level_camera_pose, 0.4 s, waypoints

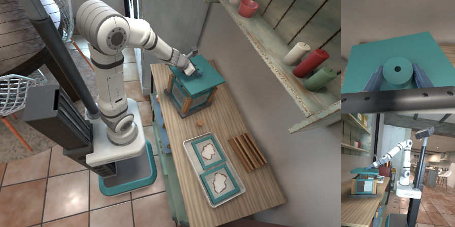R 230 604 651, 75 58 31, 38 0 -92, 58. Base. Camera 880, 11 86 51, 99 -13 0
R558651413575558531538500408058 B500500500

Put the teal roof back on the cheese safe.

R557653413576557531537500407049
